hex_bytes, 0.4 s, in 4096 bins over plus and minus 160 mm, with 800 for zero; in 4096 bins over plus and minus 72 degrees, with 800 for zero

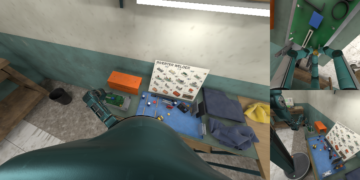R -285 724 358, -10 99 11, -32 8 -95, 16, tips 0 -15 151, 15 9 152, -14 8 152. Base. Camera 764, 0 84 54, 100 0 0

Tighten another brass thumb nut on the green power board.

7FD7F77F47E57F06FDD8680080080080D8087F97F0802803800800800
